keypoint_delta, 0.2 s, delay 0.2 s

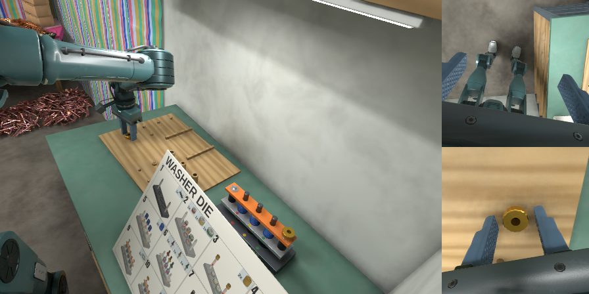R -267 609 801, 0 100 0, -79 0 62, 44. L -683 199 700, 0 100 0, 94 0 33, 110. Base. Camera 637, 8 62 78, 99 -12 0

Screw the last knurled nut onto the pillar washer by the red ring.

R500503500481500515519500485 L500500500 B500500500
